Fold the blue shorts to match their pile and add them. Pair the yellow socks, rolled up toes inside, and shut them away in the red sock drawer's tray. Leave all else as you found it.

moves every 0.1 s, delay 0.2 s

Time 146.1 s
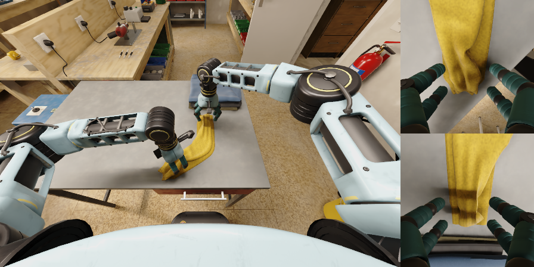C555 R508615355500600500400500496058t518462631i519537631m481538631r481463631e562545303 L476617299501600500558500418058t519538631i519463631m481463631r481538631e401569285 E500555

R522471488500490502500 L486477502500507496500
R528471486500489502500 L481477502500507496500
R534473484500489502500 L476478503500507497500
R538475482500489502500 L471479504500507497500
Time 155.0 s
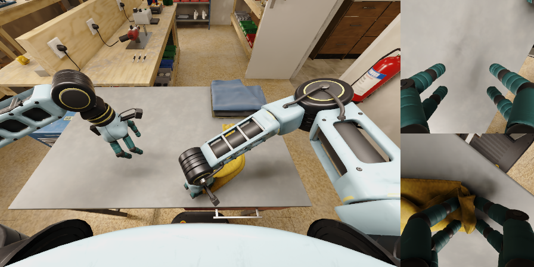C555 R501630281506600504419507442015t518484631i519516631m481518631r481484631e565551303 L443598305514599500535495406058t519537631i519463631m481463631r481538631e377554257 E500555

R503502501t500506500i500495500m500495500r500506500
Rt500506500i500495500m500495500r500506500
Rt500501500i500494500m500495500r500506500
R501503499i500493499m500494499r500507499
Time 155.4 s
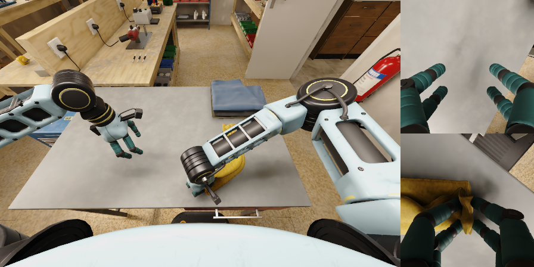C555 R502630281506600504419508441006t518490632i519512632m481513631r481489632e567551303 L443598305514599500535495406058t519537631i519463631m481463631r481538631e377554257 E500555

R501503499i500492499m500493499r500502499
R501502499m500493499
R501501499i500497498m500493499
R501500499t500503499i500495498m500496499r500503499
Rt500513494i500479490m500481491r500520491
R502499500t500523488i500465478m500467479r500534479
R501498499t500529481i500457465m500459467r500542467
R501497499499500502500i500458466
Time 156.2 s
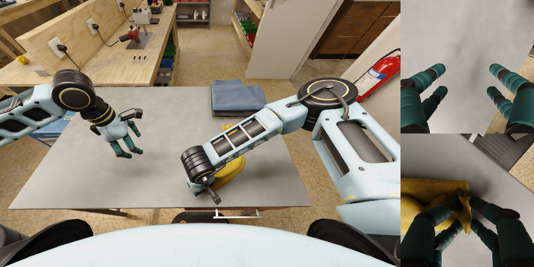C555 R502630281506600504419507442003t518489632i519509632m481510632r481489632e567551303 L443598305514599500535495406058t519537631i519463631m481463631r481538631e377554257 E500555

R501497500498500504500
R502496500496500506500
R503496500495499507500
R504495501494499509500
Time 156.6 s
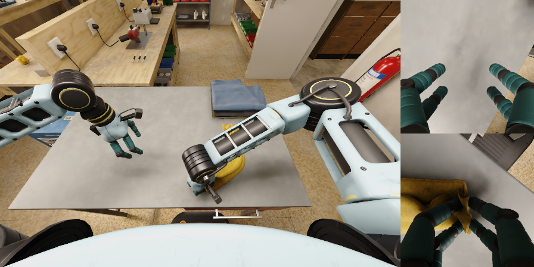C555 R502629282503600503419504442001t518490631i519508632m481509632r481491632e570551303 L443598305514599500535495406058t519537631i519463631m481463631r481538631e377554257 E500555

R504495501493500510500
R504494502491500512500
R505494502490500514500
R506495503489500516500
